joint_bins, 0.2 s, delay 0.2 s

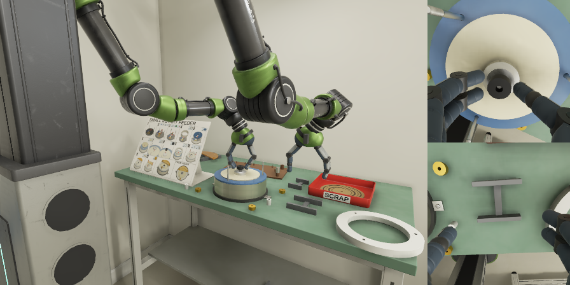R joints 13 22 70 39 -101 79, 588 -266 135, 0 -1 -100, 6 -100 1, 100, tips 0 -59 146, 12 58 147, -12 58 147. L joints -20 21 68 29 -66 126, 584 -5 111, -3 6 -100, 38 -92 -7, 33, tips 0 26 145, 12 -25 146, -12 -25 146. Torso joints 826. Base. Camera -270 -506 409, 79 58 -20, 59 -80 -1

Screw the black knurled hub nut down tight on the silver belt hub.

128 128 128 128 128 128 203 128 128 128 128 128 128 128 128 128 128 128 128 128 128 129 68 128 128 128 128 128 128 128 128 128 128 128 128 128
